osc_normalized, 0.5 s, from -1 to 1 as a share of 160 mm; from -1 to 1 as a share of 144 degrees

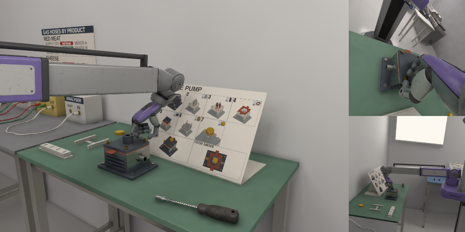R 745 79 915, 5 2 -100, -91 41 -4, 3, tips 17 31 104, 18 62 104, 7 36 86, -9 32 78, -18 32 70. Base. Camera 194 -651 1235, 67 70 -25, 73 -69 -1

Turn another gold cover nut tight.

[0.000, 0.000, 0.000, 0.000, 0.000, 0.000, 1.00, 0.009, 0.033, -0.010, 0.013, -0.062, -0.019, 0.000, 0.000, 0.000, 0.000, 0.000, 0.000, 0.000, 0.000, 0.000, 0.000, 0.000, 0.000]
